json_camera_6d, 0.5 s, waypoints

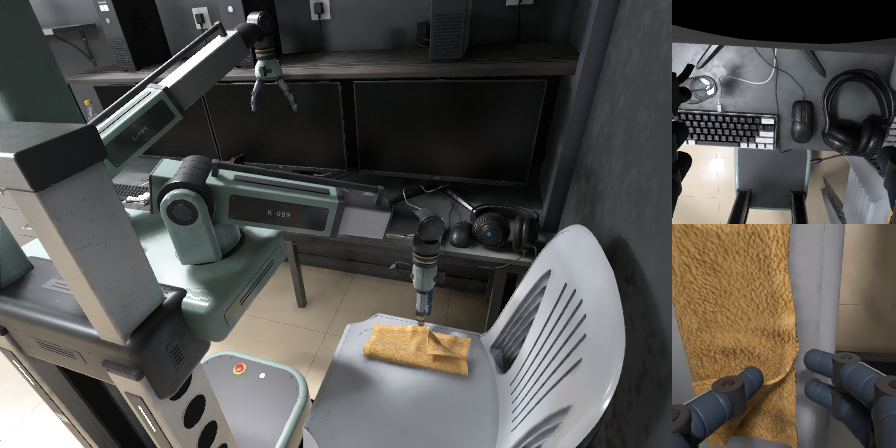R 216 226 940, 4 92 39, 31 -38 87, 28, tips 0 -23 145, 12 22 147, -12 22 147. L -203 -391 1246, 9 84 54, 94 11 -34, 126, tips 0 75 145, 12 -74 147, -12 -74 147. Camera 1433, -9 -84 -54
{"right": {"position": [0.216, 0.226, 0.940], "rotation": [-0.948, -0.088, 0.305, 0.315, -0.379, 0.870], "gripper": 0.028, "thumb": [0.000, -0.023, 0.145], "index": [0.012, 0.022, 0.147], "middle": [-0.012, 0.022, 0.147]}, "left": {"position": [-0.203, -0.391, 1.246], "rotation": [0.342, -0.532, 0.774, 0.935, 0.113, -0.336], "gripper": 0.126, "thumb": [0.000, 0.075, 0.145], "index": [0.012, -0.074, 0.147], "middle": [-0.012, -0.074, 0.147]}}

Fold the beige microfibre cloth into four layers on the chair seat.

{"right": {"position": [0.221, 0.213, 0.908], "rotation": [-0.991, 0.096, 0.089, 0.034, -0.466, 0.884], "gripper": 0.028, "thumb": [0.000, -0.023, 0.145], "index": [0.012, 0.022, 0.147], "middle": [-0.012, 0.022, 0.147]}, "left": {"position": [-0.203, -0.391, 1.246], "rotation": [0.342, -0.532, 0.775, 0.935, 0.113, -0.336], "gripper": 0.126, "thumb": [0.000, 0.075, 0.145], "index": [0.012, -0.074, 0.147], "middle": [-0.012, -0.074, 0.147]}}
